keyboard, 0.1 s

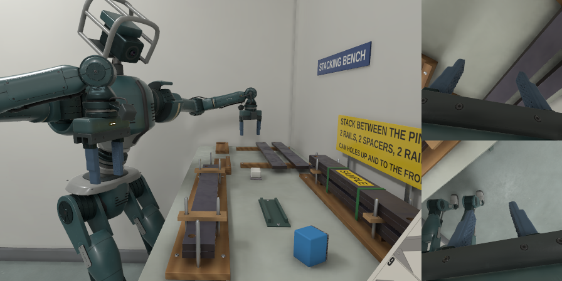R -221 163 564, 1 100 1, -39 1 -92, 56. L 209 203 1459, -1 100 0, 95 1 31, 86. Base. Camera 335, 0 16 99, 100 1 0

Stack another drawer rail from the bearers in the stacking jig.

B -6 16 -3.3
